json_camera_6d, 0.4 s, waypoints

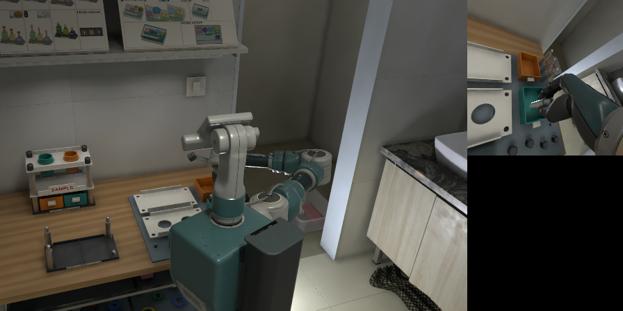R -57 127 1770, -8 88 47, 19 -45 87, 12, tips 15 33 124, 25 58 126, 7 62 126, -10 41 58, -21 41 53. Base. Camera 1092, 7 -88 -47
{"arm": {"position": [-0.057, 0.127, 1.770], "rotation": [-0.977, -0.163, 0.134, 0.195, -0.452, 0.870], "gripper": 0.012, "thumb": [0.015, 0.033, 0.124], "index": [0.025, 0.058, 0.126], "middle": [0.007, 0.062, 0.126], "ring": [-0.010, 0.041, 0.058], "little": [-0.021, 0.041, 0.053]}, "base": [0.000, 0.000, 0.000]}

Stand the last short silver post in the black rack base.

{"arm": {"position": [-0.140, 0.156, 1.714], "rotation": [-0.995, -0.043, -0.089, -0.058, -0.477, 0.877], "gripper": 0.000, "thumb": [0.016, 0.044, 0.121], "index": [0.023, 0.053, 0.124], "middle": [0.006, 0.056, 0.123], "ring": [-0.010, 0.043, 0.056], "little": [-0.021, 0.041, 0.051]}, "base": [0.000, 0.000, 0.000]}
